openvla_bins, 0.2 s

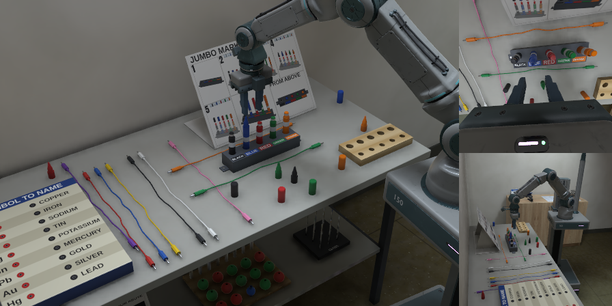R 64 -128 1683, 2 82 57, 85 -32 43, 36. Base. Camera 1055, -2 -82 -58

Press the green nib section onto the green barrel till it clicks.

146 157 126 128 128 128 84 128 128 128
